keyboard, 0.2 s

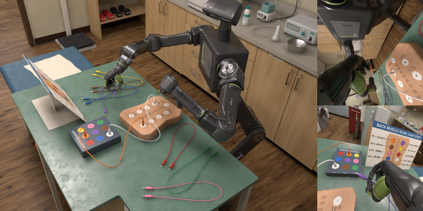R -216 933 1276, 7 94 -32, -98 1 -20, 0, tips 18 36 106, 20 50 107, 7 45 63, -10 43 56, -22 42 51. L 31 901 1261, -53 68 51, -69 1 -73, 12, tips 18 -28 106, 18 -66 107, 7 -44 74, -10 -41 66, -21 -39 60. Base. Camera 1989, 1 62 78, 100 -1 0

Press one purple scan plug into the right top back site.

B -3 9 5.1
